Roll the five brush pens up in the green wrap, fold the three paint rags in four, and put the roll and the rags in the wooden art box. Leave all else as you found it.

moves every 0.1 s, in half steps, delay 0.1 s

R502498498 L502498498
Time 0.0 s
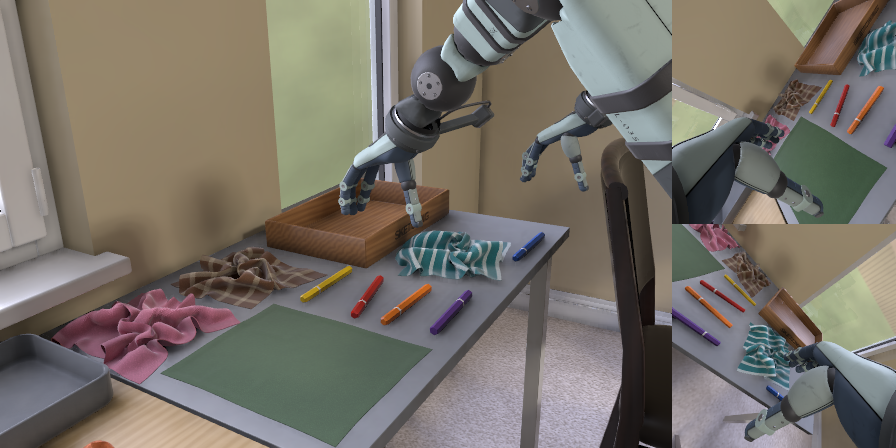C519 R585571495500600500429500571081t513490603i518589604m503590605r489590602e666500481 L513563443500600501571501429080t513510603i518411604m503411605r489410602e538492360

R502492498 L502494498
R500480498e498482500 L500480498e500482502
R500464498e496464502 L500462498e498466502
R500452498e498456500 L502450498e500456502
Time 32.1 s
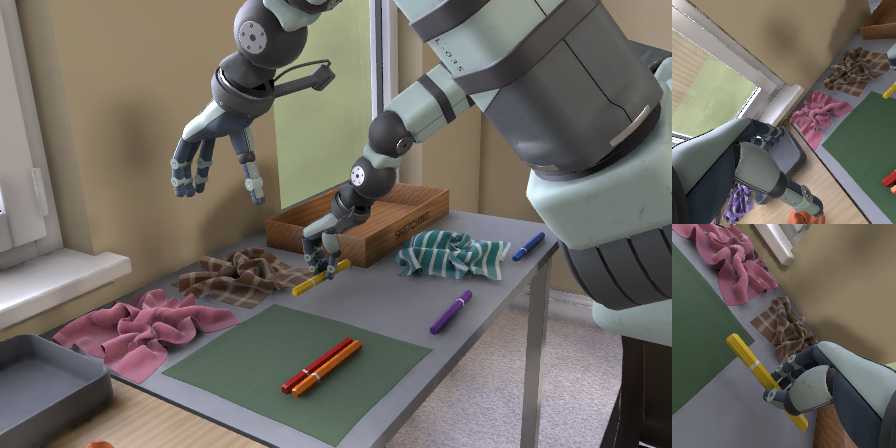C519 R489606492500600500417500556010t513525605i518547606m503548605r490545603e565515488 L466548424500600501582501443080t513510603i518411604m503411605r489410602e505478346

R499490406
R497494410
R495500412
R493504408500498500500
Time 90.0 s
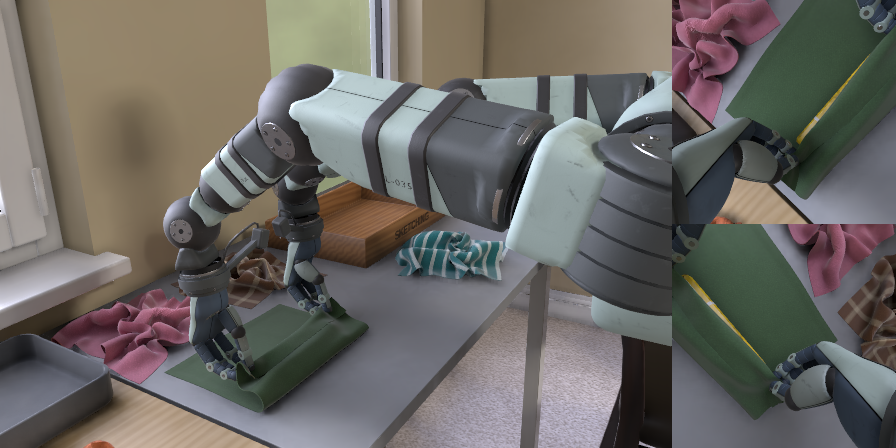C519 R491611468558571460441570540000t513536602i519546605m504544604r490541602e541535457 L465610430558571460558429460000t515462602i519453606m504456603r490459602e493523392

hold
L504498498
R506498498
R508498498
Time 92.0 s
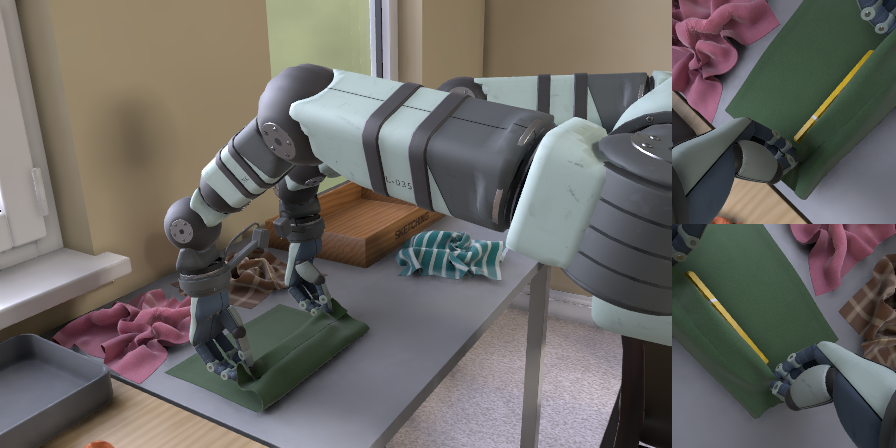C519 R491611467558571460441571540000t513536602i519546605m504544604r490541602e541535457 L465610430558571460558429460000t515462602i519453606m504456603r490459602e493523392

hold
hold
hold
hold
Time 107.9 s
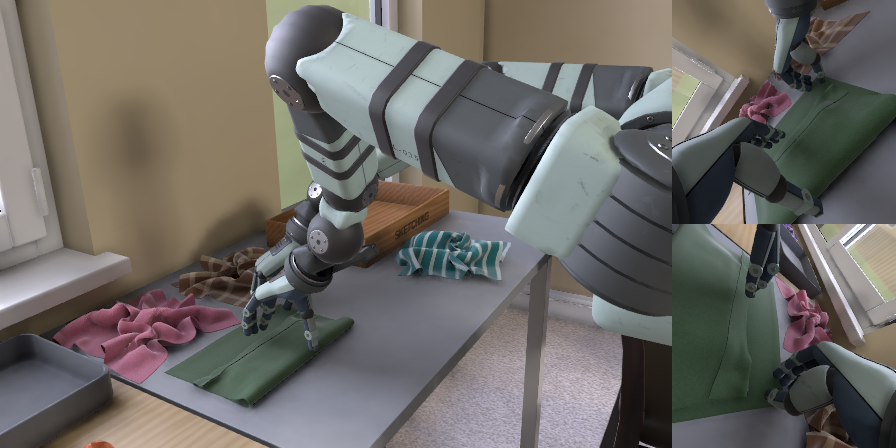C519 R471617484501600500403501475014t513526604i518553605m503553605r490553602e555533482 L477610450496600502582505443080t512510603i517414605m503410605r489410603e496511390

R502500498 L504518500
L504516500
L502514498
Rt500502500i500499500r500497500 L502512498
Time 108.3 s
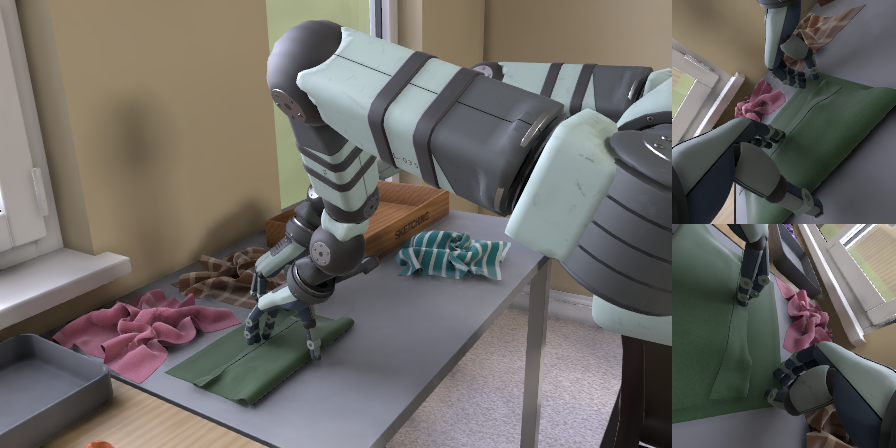C519 R471617484501600500403501475014t513526604i518553605m503553605r490553602e555533482 L477614450496600502582505443080t512510603i517414605m503410606r489410603e496514392

Rt501507498i500496499m500498499r500495500 L502508500i500496499
Rr500495500 L502504500
L502502498i500497499
Rt499495502i500503501m500501501r500504500 Li500499500
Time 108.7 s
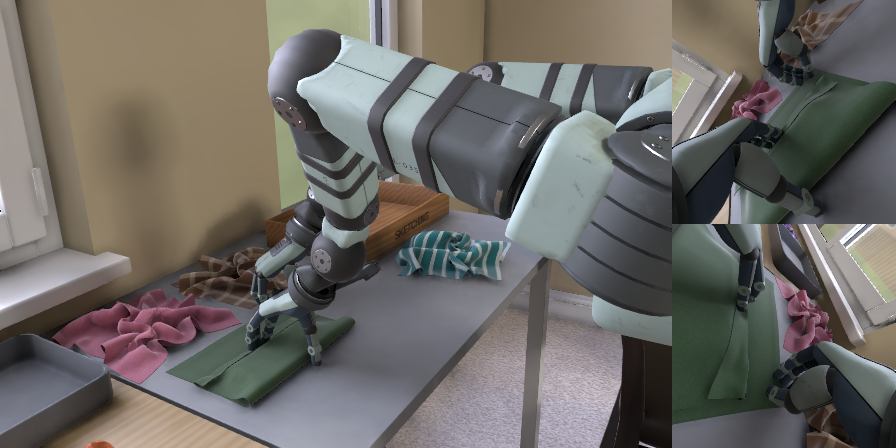C519 R471617484501600500403501475006t514532603i518550604m503551604r490549602e555533482 L477617451496600502582505443080t512510603i518411604m503410606r489410603e496516392

Ri500503501
Li500501500
hold
R502500498t500498500
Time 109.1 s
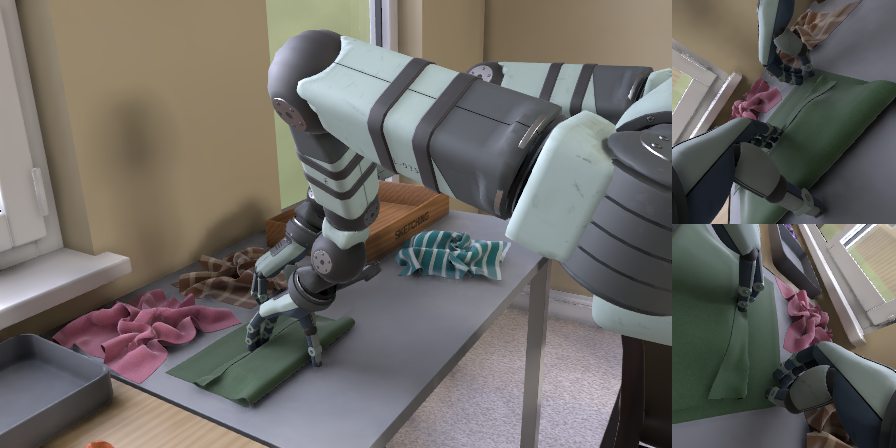C519 R471617484501600500403501475012t513527605i518552605m503552605r490553602e555533482 L477617451496600503582505443080t512511603i518411604m503410606r489410603e496516392

R502502498
hold
R504504500t500498500i500501500
hold
Ri500502500
Ri500502501
hold
Rt500498501
hold
Rt500498501i500503501m500501501
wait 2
R502504498 Lt500498501i500502501m500503500r500503500
R502502498t500497500 L502500498t500497502i500503502m500504500
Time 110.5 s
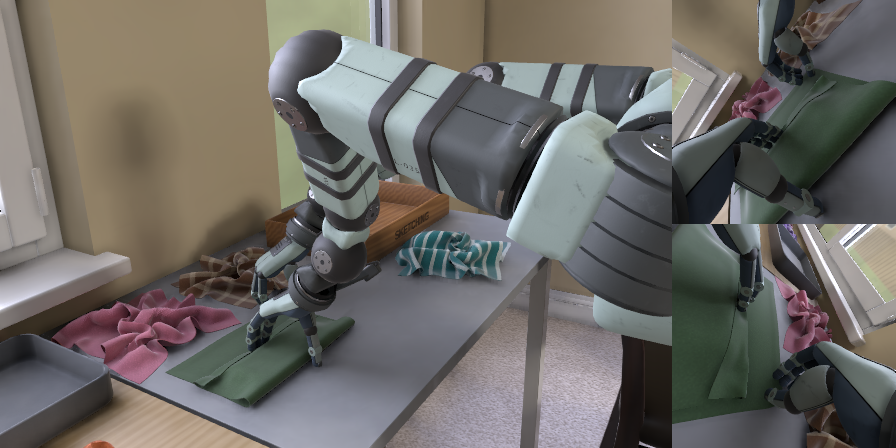C519 R471617484500600500403500475013t513526605i517552605m503552605r490553602e555533482 L477617450496600503582505443080t512511603i518411604m503410606r489410603e496516392

Ri501503500m500501500 L504500498r500503500
L504498496t500496501i500504501m500501500r500500499
L504498496t500498501i500502501r500503500
Ri500503501 L504500496t500496501m500501500r500505500
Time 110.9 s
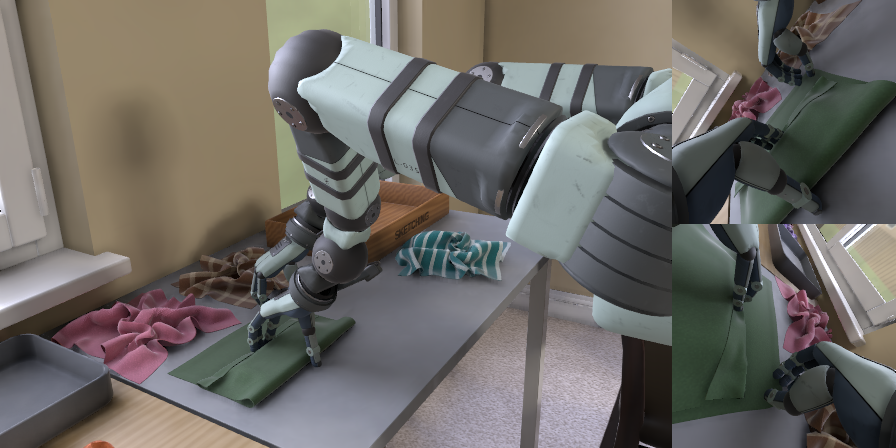C519 R471617484501600500403501475014t513525604i518552605m503552605r490553602e555533482 L478617450496600503582505443080t512508604i517415605m503413605r489413602e496516392

Lt500490502i500504501m500503500
L504500498t501482503i500510502m500506500r500504500
R504504500 Lt501483502m500506500r500503500
Rt499499501 L502500496t501484502i500510502m500505500r500503500
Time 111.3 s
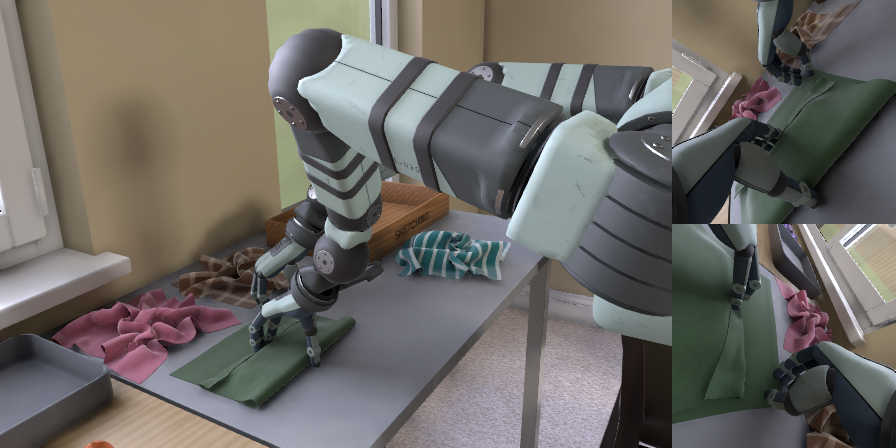C519 R471617484501600500403501475015t513525604i518553605m503553605r490553602e555533482 L478617450496600503582505443074t512503605i518416606m503416605r489417602e496516392

L502502496
R502504498t499500501 L502502498502500502500t500488500i500506500m500503500r500502500
Rm500499500 L502502498r500502500
Rt500500499 L500504498m500502500
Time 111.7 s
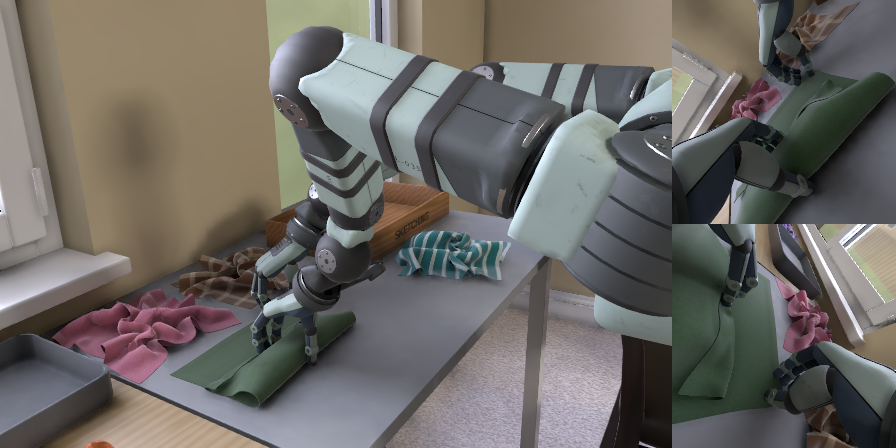C519 R471617484500600500403501475016t512525605i518553606m503553605r490553602e555533482 L479616450496600503582505443058t512493607i517425607m503421605r489420602e496515392

R502504500t500500499i500501500 L500504498t501492499i500502500m500502500r500502500
Li500503500m500503500r500503500
L500504498t501492499
Lt501493499i500504499m500503500r500503500
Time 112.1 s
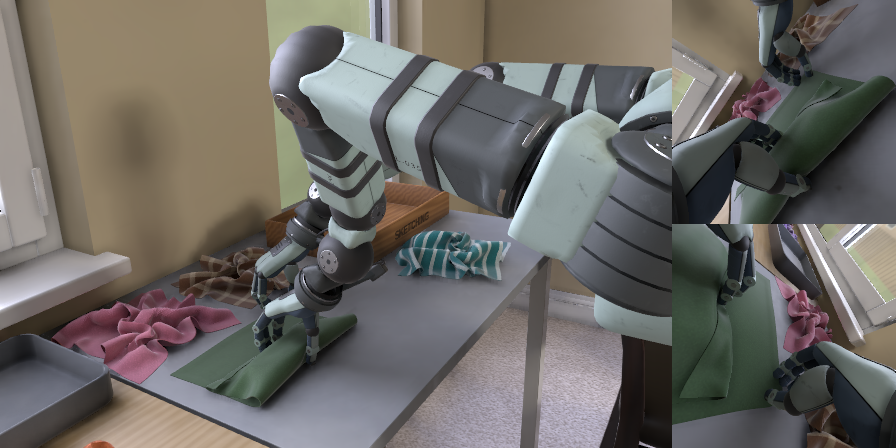C519 R471617484501600500403501475015t512526604i518553605m503552605r490553602e555533482 L480616449496600503582505443049t512488606i517428607m503424605r489423602e496515392

Lt501492499i500504499m500503500r500503500
Rm500501500 Lt501493498i500505499m500505500r500505500
Ri500501501 Lt501492498i500507499m500508500r500508500
Lt500494498r500510500
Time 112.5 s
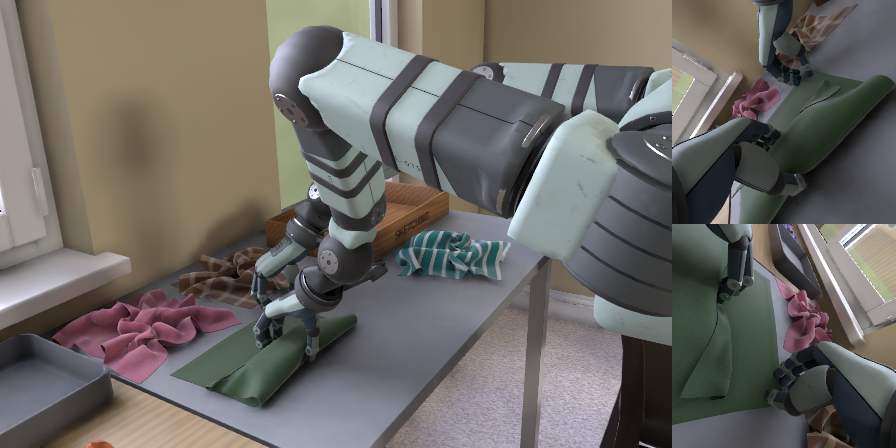C519 R471617484500600500403500475015t512526604i518553605m503552605r490553602e555533482 L480616449496600503582505443045t513486605i518430606m503427605r489427602e496515392

Lt500497499i500505499
Ri500501500 Lt500497500r500506500
Li500502500m500503500r500505500
hold
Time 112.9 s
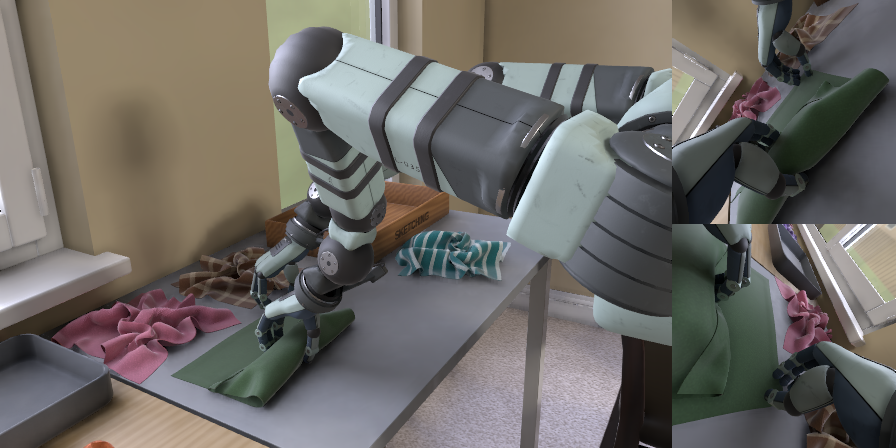C519 R471617484500600500403500475015t512526604i518553606m503553605r490553602e555533482 L479616449495600503582506443038t513485604i518435605m503433605r489436602e496515392

R502502500 Li500501500r500503500
Rt500501500 Li500501500m500501500r500503500
Li500501500m500501500
R504504500
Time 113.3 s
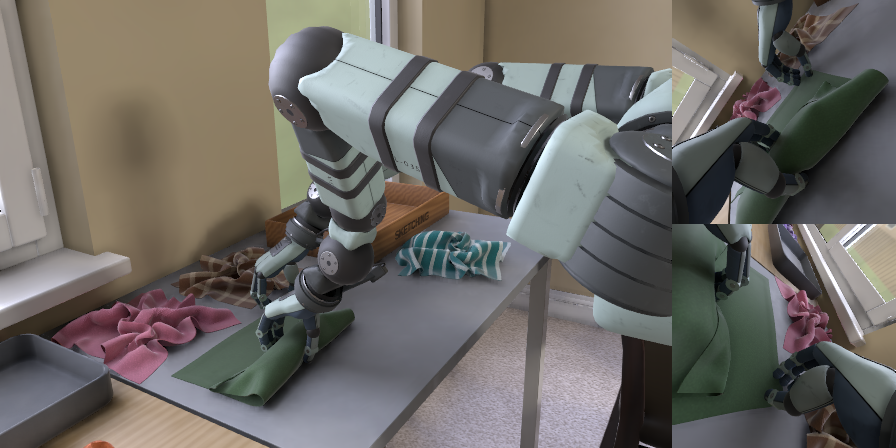C519 R471617484501600500403501475015t512526604i518553605m503553605r490553602e555533482 L479616449495600503582506443037t513485604i517436605m503435605r489439603e496515392

Lm500501500
Rm500499500 Li500501500r500502500
Rt500499500
hold
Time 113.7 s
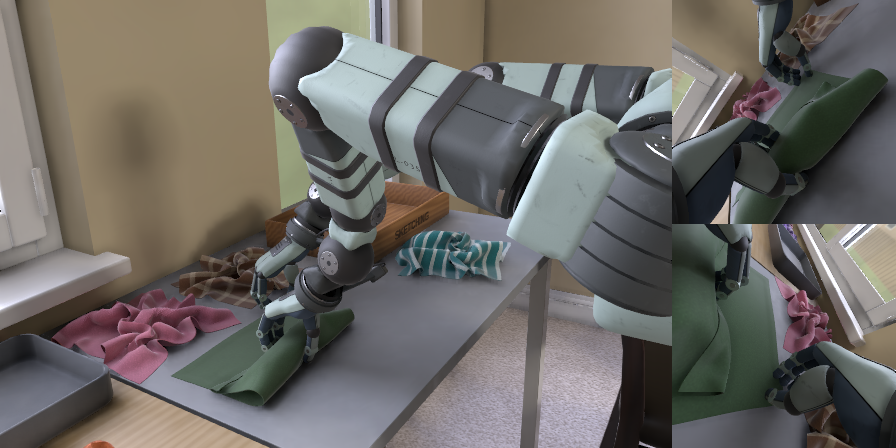C519 R471617484500600500403500475014t512526604i518553605m503553605r490553602e555533482 L479616449495600503582506443036t513485605i517436605m503436605r489440603e496515392

hold
hold
Ri499500500 L500502498500500500500
L502500498t499500500r500499500
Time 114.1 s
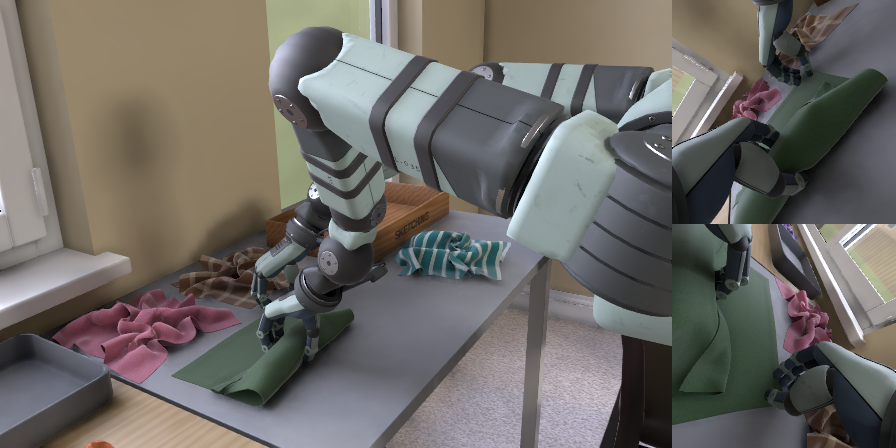C519 R471617484500600500403500475014t512526604i518553605m503552605r490553602e555533482 L479616449495600503582506443035t513485605i517437605m503436605r489441603e496515392

L502500496498500498500t500504500i500496500m500497500r500493500
Rt501500501 Lt500502500i500498500m500499500r500494499
Ri500501501m500501500 L502500498t500506500i500495500m500495500r500492499
L504498498500500498500t500503500i500498500m500498500r500497500
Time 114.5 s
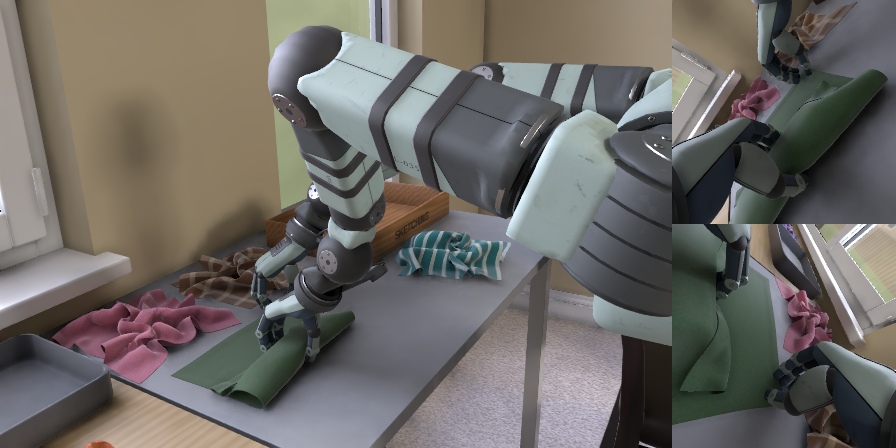C519 R471617484500600500403500475014t513526605i517552605m503552605r490553602e555533482 L480616449496600502582504443040t513487604i517434605m503434605r489434602e496515392

L504498498t500505500i500497500m500496500r500496500
Ri501501500 Lt500502500m500497500r500498500
L502500498498500500500i500499500m500499500
R504502498
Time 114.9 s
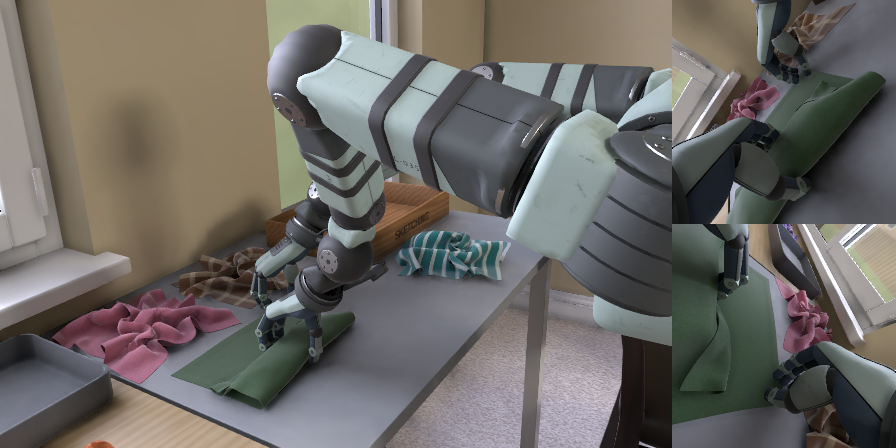C519 R471617484500600500403501475014t513526605i518552605m503553605r490553602e555533482 L480616449497600502582503443047t513491604i518431605m503431605r489431602e496515392

R504502498t500499500
R502504498
Lt500499500
hold
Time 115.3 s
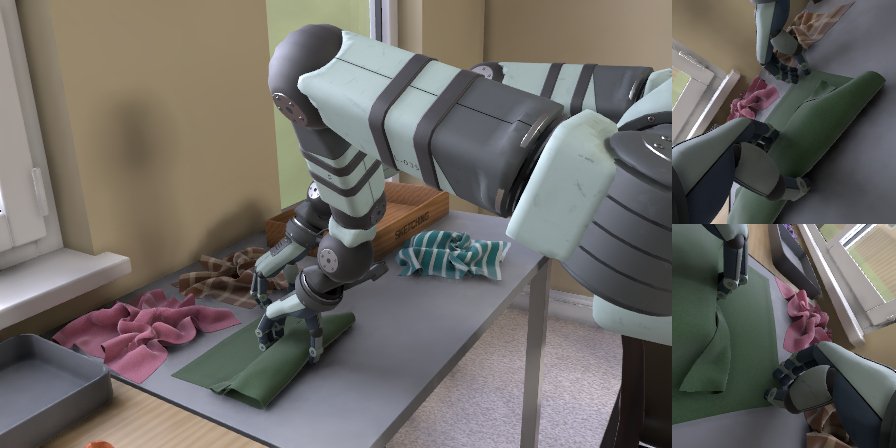C519 R471617484501600500403501475014t513526605i518552605m503553605r490553602e555533482 L480616449497600501582503443047t513491604i518431605m503431605r489431602e496515392

hold
hold
Rt500499499 L500500498
hold
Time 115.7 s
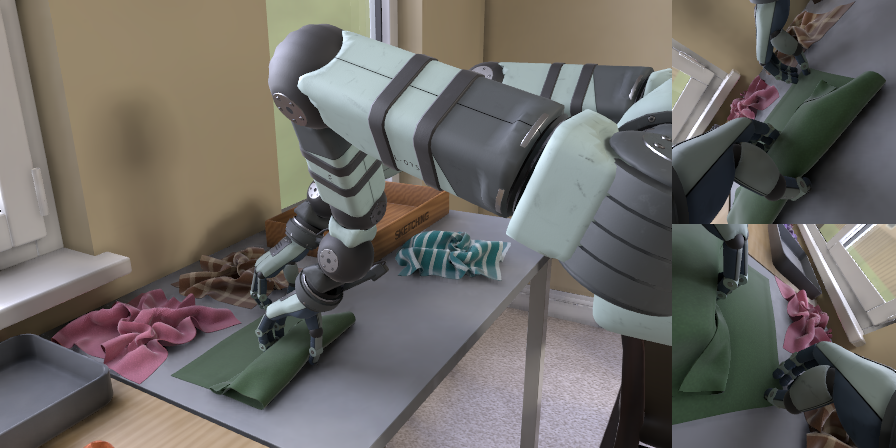C519 R471617484501600500403501475014t513526605i518552605m503553605r490553602e555533482 L480616449497600501582503443046t513490604i518431605m503431605r489431602e496515392

hold
Ri500502500 Lm500501500
hold
Rt500501500
Rt500501501 Lt500498500i500501500r500503500
L500500498500498498500t500493500i500504500m500502500r500506500
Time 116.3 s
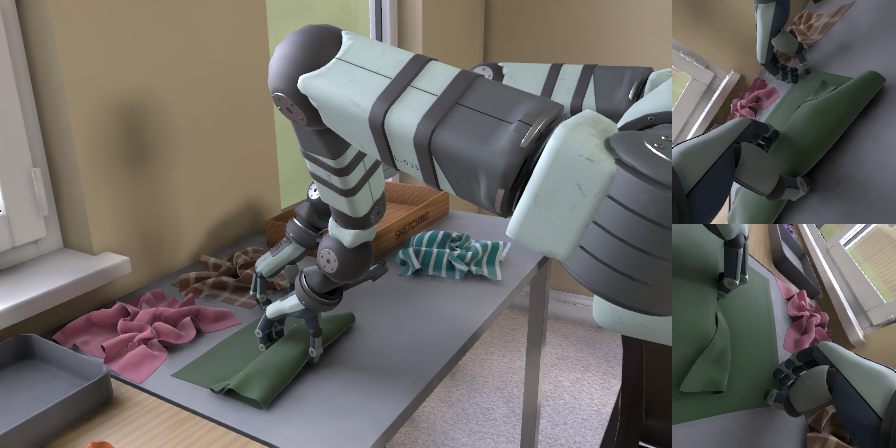C519 R471617484500600500403501475015t513526604i518552605m503553605r490553602e555533482 L480616448497600501582503443046t513490604i518431605m503431605r489431602e496515392

Lt501488499i500507500m500503500
Lt501485498i500509499m500505499r500504500
Ri500501501 L502500498t501487497i500509499m500506499r500504500
Rt499500500m500499501 L502500498498498498500t500490498i500508499m500506499r500505500
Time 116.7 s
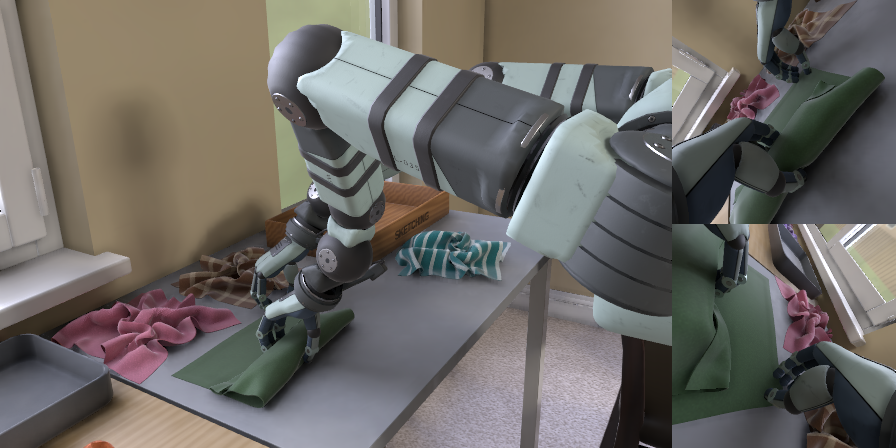C519 R471617484501600500403501475014t513526605i518553605m503553605r490553602e555533482 L480616448498600501583502444030t513479604i518436605m503436605r489437602e496515392

Lt500491498i500509499m500505500r500505500
Lr500504500
Rm500500499 L502500498t501490498i500508499m500505500r500504500
L502500498500498498500i500508498m500505499r500504500
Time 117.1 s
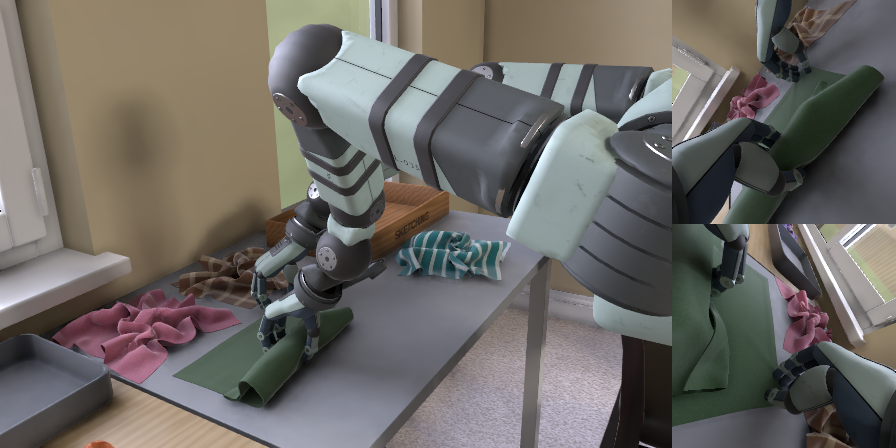C519 R471617484500600500403501475013t512526605i518552606m503552606r490553602e555533482 L480616448499600501583501444028t513479604i518438605m503438605r489440603e496515392

L502500498t500488497i500509498r500504500
L502500498498498498500
Lm500504499
Lt500491498m500503500r501503499
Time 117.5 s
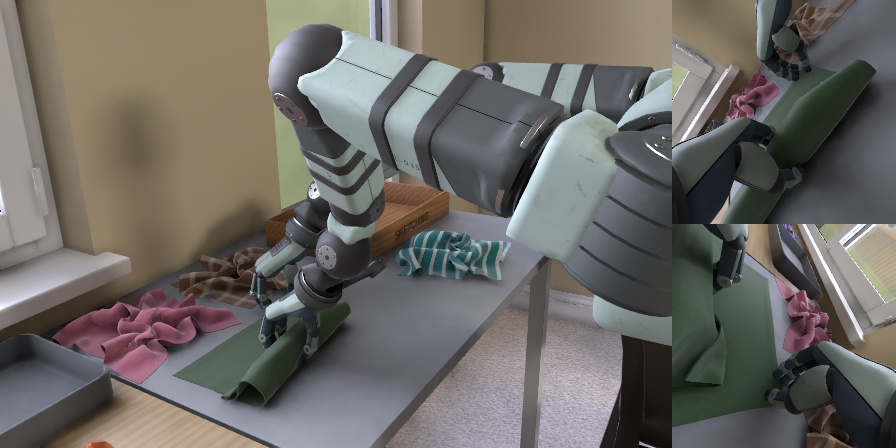C519 R471617484500600500403501475014t512526605i518552606m503552605r490553602e555533482 L481616448500600500584500446018t513473603i518443604m503442604r489443603e496515392

Rt500499499 Li499505500r501503499
Lm500502500
Rt501499500 Lt500495499r500503500
Ri499502500 Lt500497500i500504499r500504500
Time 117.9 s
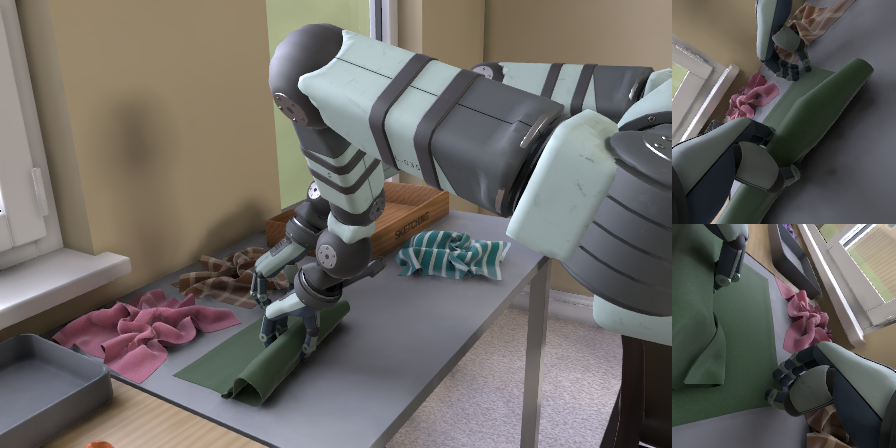C519 R471617484500600500403500475014t512526604i518552606m503552605r490553602e555533482 L481616448500600500584500446016t513473603i517444605m503444604r490444602e496515392

Rt500500501 Lt500499500i500503499m500501500
Lt500500501i500502500
R504502500 Lt500501501i500501500m500500501
hold
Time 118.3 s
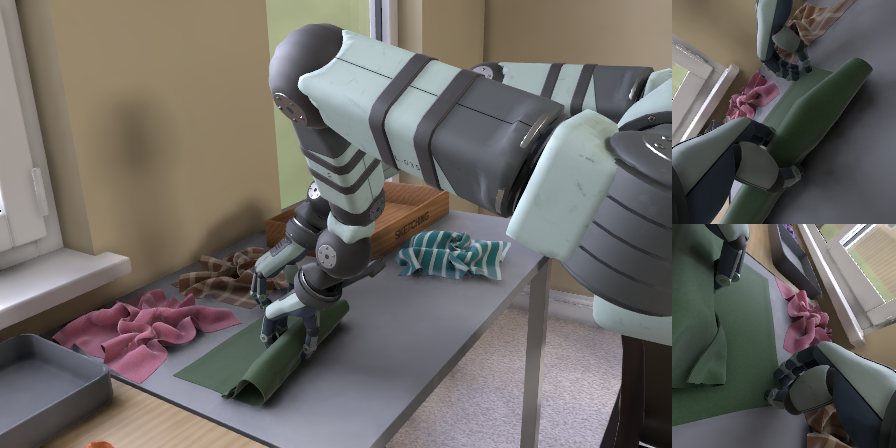C519 R471617484501600500403501475014t512526605i517553605m503552605r490553602e555533482 L480616448500600500584500446018t513475604i517444605m503445604r490446603e496515392

Ri501501501 Lr500503499
hold
Ri501500500 Lt499499500
hold
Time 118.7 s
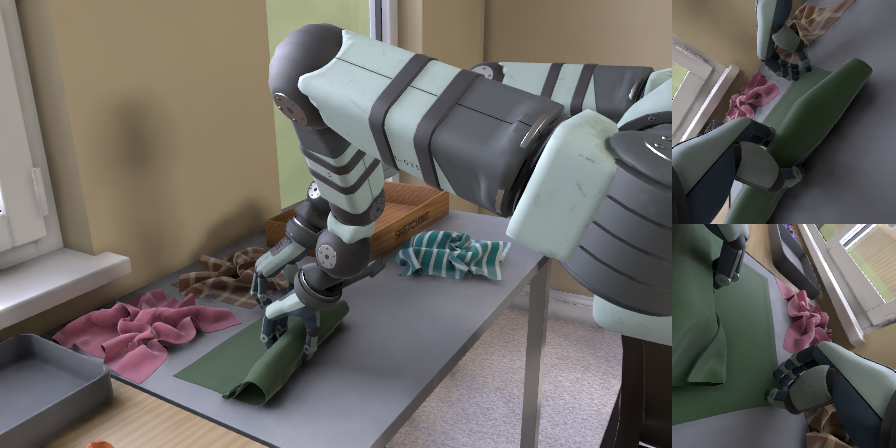C519 R471617484501600500403501475014t512526605i518553606m503552605r490553602e555533482 L480616448500600500584500446019t513477605i517444605m503445605r489447602e496515392

hold
Rt500500499
Lr500503500
hold
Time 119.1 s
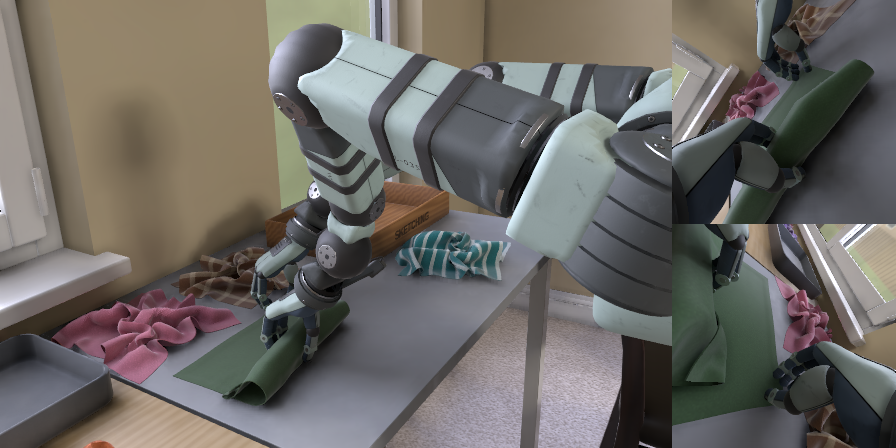C519 R471617484501600500403501475014t513526604i518553605m503552605r490553602e555533482 L480616448500600500584500446020t513477605i517444605m503445605r489447602e496515392

hold
R502504498
hold
Rt500500501
R504500500 L502500500500502500500
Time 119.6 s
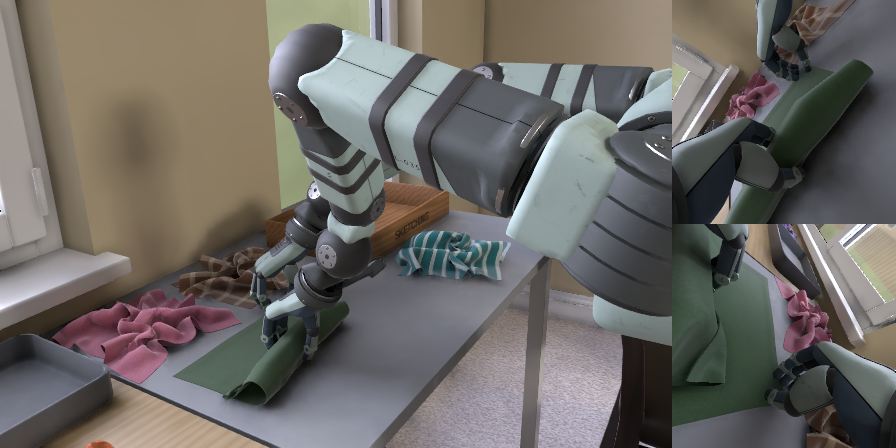C519 R471617484500600500403500475014t513526604i518552605m503552605r490553602e555533482 L480616448500600500584500446020t513478605i517444605m503445605r489448603e496515392

R506496500 L502500500500506500500
R504494500 L500498498500510500500
R502490500 L500498498502510500500
R502488500498502502500 L502498498502510500500t500499499
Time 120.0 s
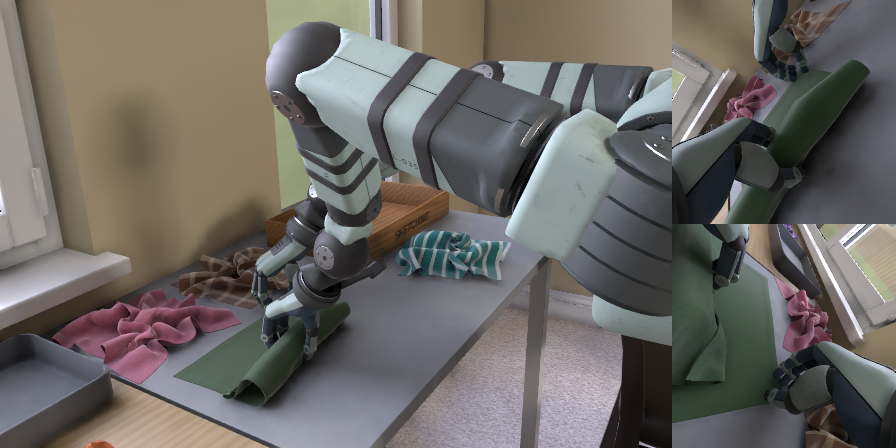C519 R471617484501600500403501475014t512526605i518553605m503552605r490553602e555532483 L480616448500600499581500441020t513478605i517444605m503445605r489448603e495514391

R504488500 L502498498500510500500
R512488504500498502500m500501501 Li501500500r500500499
R522488509500494502500 L504498498r500498499
R530490515500492502500t500499500r500501500 L506498496t500503500i500496500m500496500r500492499
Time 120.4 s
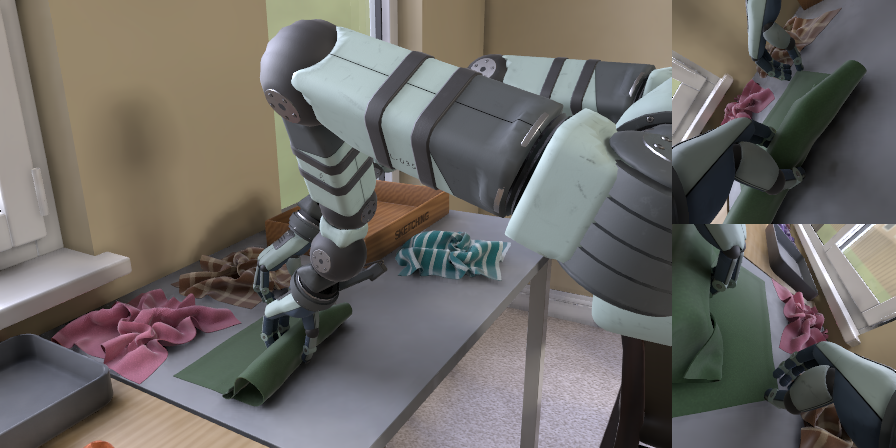C519 R472614485499600500403499475014t512526605i518553605m503553605r490553602e557530484 L480616448500600500578500437020t513478604i518444605m503445605r489448603e495514390

R535490517498490504500t500500499i500499500m500499500r500499500 Lt499502500i500497500r500495500
R532488515498490504500t500499500i500501500m500501500r500501500 L504500496502498502500t499504500i500496500m500496500r500493500
R532490513498490504500t501500500i499500500m500500499r500499500 L504500496t500502500m500497500
R532490515500490504500t500498500i500501500m500501500r500502500 L504500496500498500500t500504500i500497500m500497500r500495500
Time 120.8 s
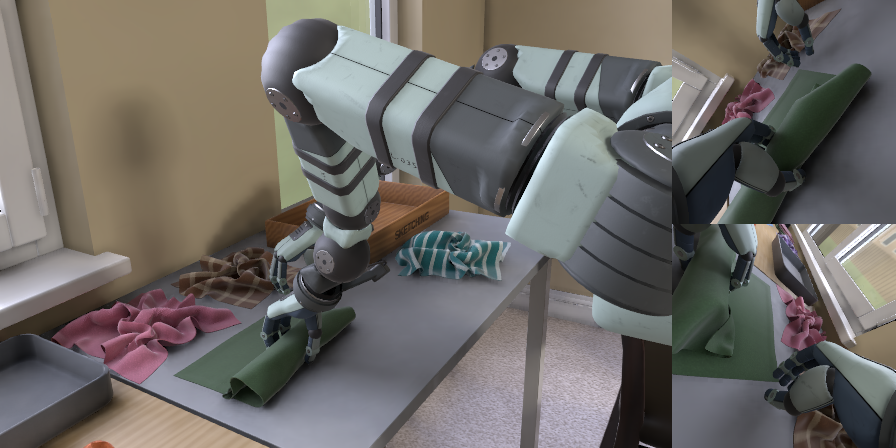C519 R479612489497600499405496468015t512526604i518553605m503553606r489553602e563527489 L481616448499600500578501438027t512480604i518440605m503441605r489441602e495513390

R532488515500490502500t500499500r500501500 L504498496500498500500t500502500m500497500
R532488515498492502500i500501500m500501500r500502500 L504498496t500504500i500496500m500495500r500497500
R530490515498492504500r500501500 L504498496t500502500
R530490515498490504500t500499500i500501500m500501500r500501500 L504500496500498500500t500504500i500497500m500497500r500497500
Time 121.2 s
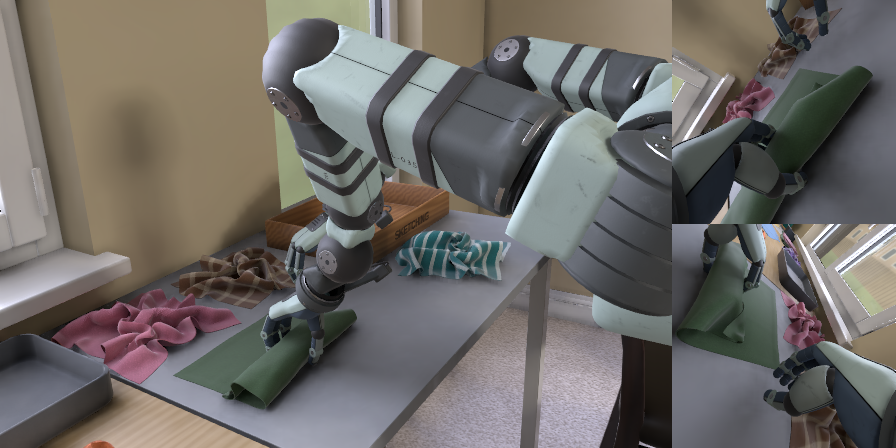C519 R486610493494600497408494462017t513524604i518554605m503554605r489555602e568525494 L482616447499600500579501438035t512484604i518436605m503436605r489437602e495513390

R532490515498490502500r500499500 L504500496t500501500i500499500
R532490515498490502500t500499500i500501500m500501500r500501500 L504498496502498502500t500504500i500497500m500497500r500496500
R530488515498490504500m500501500 L504498496t500506500i500494500m500494500r500494500
R524490509 Li500495500m500495500
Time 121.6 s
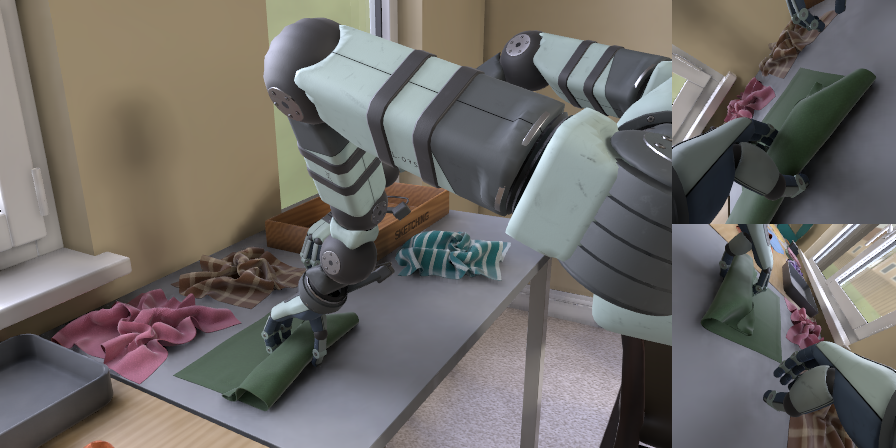C519 R492608497492600495411491455019t513524605i518555605m503555605r489555602e574523497 L483616447499600501580502440041t512487604i518433605m503433605r489433602e495513390

R512496502500498500500 L502500498
hold
hold
R500498498
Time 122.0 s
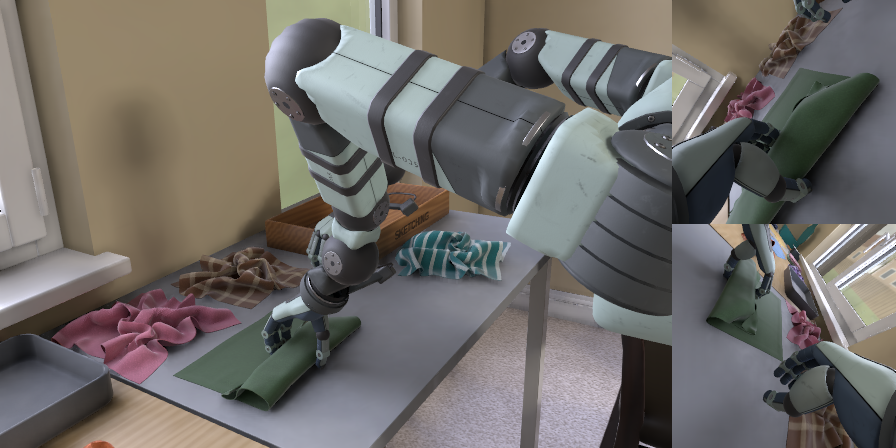C519 R494607498491599495412490453019t513523604i518555605m503555605r489556602e577523498 L483616447498600501580502440050t512492604i518429605m503429605r489429602e495513390

hold
hold
hold
hold
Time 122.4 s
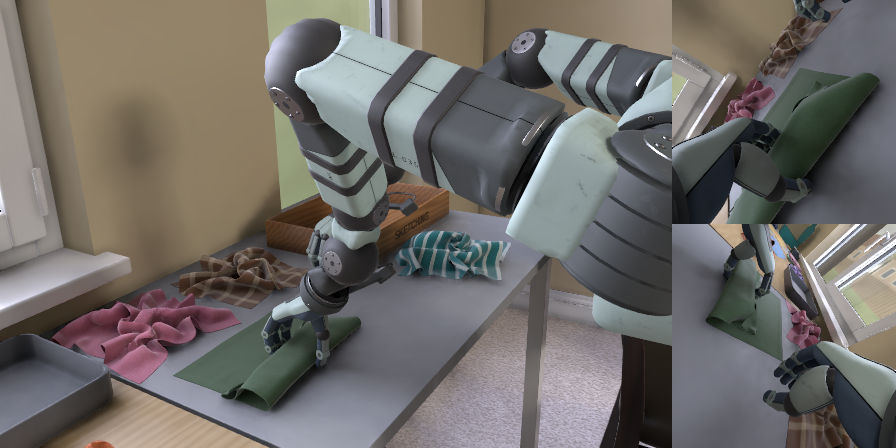C519 R494607498491600495412490453019t513523604i518555605m503555605r489556602e577523498 L483616447498600501580502440050t512492604i518429605m503429605r489429602e495513390

R500498496
hold
R500498498
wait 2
L500498498500498500500t500502500i500499500m500499500r500498500
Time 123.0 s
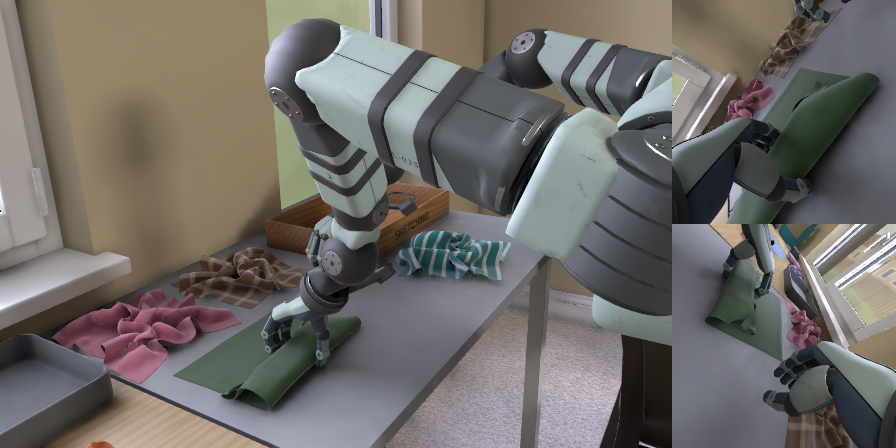C519 R494607498491600495412490453019t513523604i518555605m503555605r489556602e576523498 L483616447498600501580502440050t512492604i518429605m503429605r489429602e495513390

L500498500500496502500t500501500r500499500
L500498500502494502500t500503500i500497500m500497500r500497500
L500498500502494504500
L500496498504494506500
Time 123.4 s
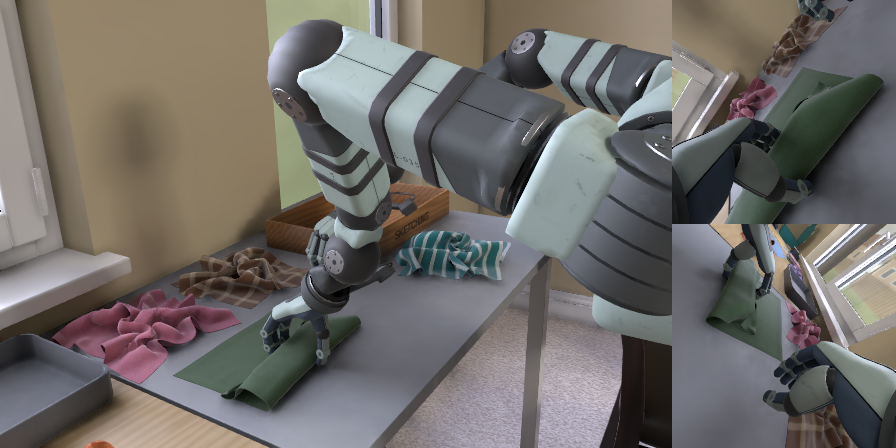C519 R494607498491600495412490453019t513523604i518555605m503555605r489556602e576523498 L482616447497600502582503442054t512494604i518427605m503427605r489427602e496514391

L502492498506492508500
L504490496508492512500
L504488496510494516500
L504490496508494514500
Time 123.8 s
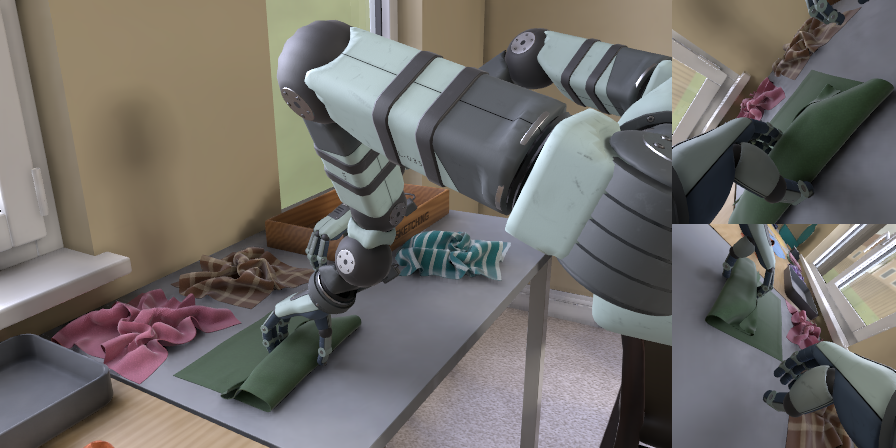C519 R494607498491600495412490453019t513523604i518555605m503555605r489556602e576523498 L483614447488599507584514448056t512495604i518426605m503426605r489426602e498514395

L502492496506496510500
L502496498504498506500
hold
hold
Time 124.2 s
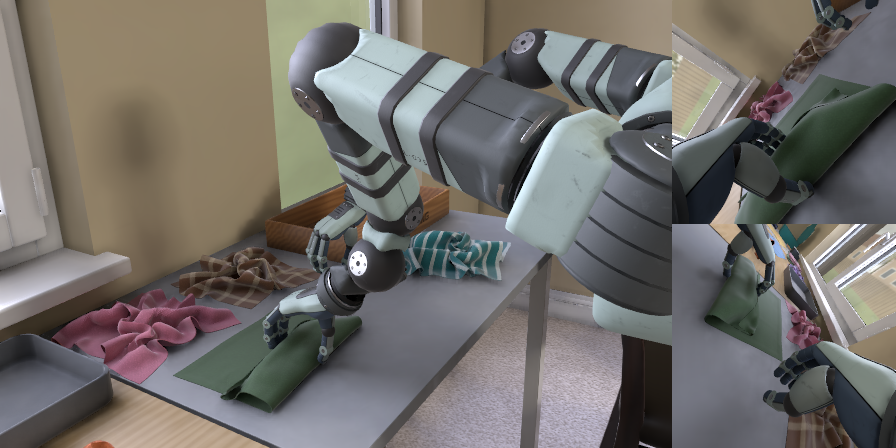C519 R494607498491600495412490453019t513523604i518555605m503555605r489556602e576523498 L483614447483598510584520450056t512495604i518426605m503426605r489426602e500515397

hold
hold
Lt500498500i500501500
Lt500497500r500503500
Lt501493500i500504500m500502500r500506500
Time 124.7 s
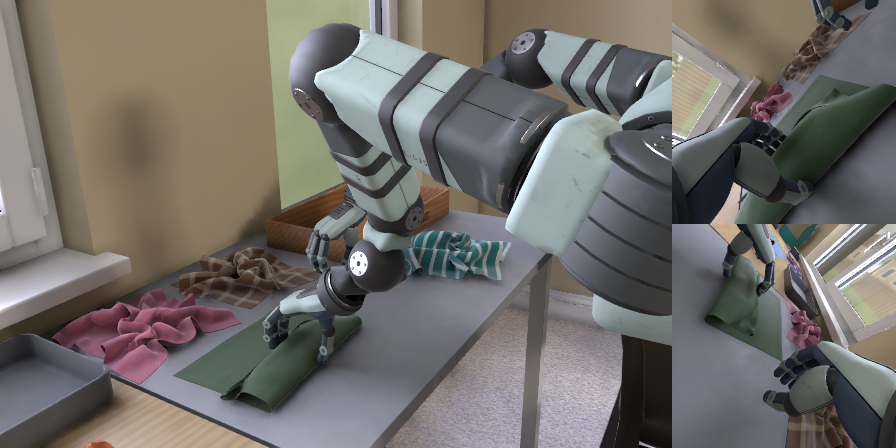C519 R494607498491600495412490453019t513523604i518555605m503555605r489556602e576523498 L483614447483598510584520450055t512494604i518426605m503426605r489426602e500515397

Lt501489500i500506500m500504500
L500498496t501489500i500507500r500505500
Lt500489499i500507500m500505500r500504500
Li500505500m500505500r500505500
